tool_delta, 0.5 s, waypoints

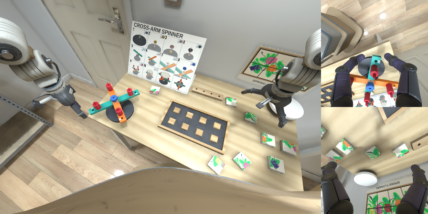R 431 455 283, 23 97 13, -47 0 88, 126, tips 0 -94 133, 0 93 134. L -340 455 270, 0 100 0, -69 0 72, 48, tips 0 32 146, 0 -32 147. Base. Camera 586, 0 84 54, 100 0 0

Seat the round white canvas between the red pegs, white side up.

R331462568500500499500t500500500i500500500 L500500500500500500501t500500500i500500500 B500500500
